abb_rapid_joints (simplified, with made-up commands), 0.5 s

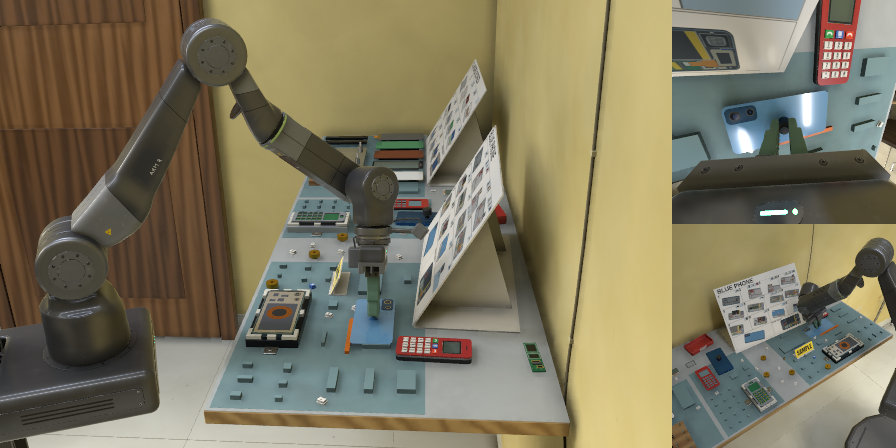R joints -1 47 84 -20 58 35, 573 -112 32, -11 -29 -95, -35 -88 31, 12. Torso joints 393. Base. Camera 222 -1244 712, 23 89 -39, 96 -26 -4
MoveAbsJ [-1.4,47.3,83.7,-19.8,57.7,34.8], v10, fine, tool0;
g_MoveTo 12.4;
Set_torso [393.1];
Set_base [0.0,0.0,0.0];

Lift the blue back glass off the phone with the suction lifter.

MoveAbsJ [-1.9,42.3,85.4,-17.7,60.2,33.2], v80, fine, tool0;
g_MoveTo 0.0;
Set_base [-0.1,0.0,0.0];
